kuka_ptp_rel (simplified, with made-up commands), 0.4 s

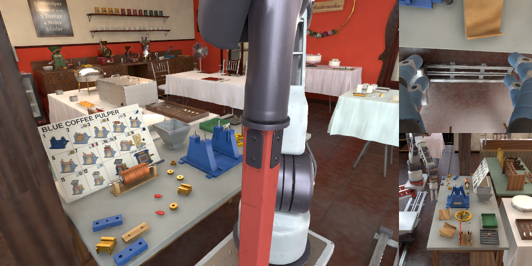R joints 60 29 100 -3 46 26, 579 -509 169, 1 -11 -99, 11 -99 11, 120, tips 18 -68 147, 18 68 147, -18 68 147, -18 -68 147. Torso joints 369. Base. Camera 106 401 550, 67 -64 -38, -70 -71 -3

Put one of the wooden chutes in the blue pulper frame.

PTP_REL {A1 -1.78, A2 6.59, A3 -5.51, A4 -1.24, A5 -2.25, A6 36.13}
GRIP(120.1)
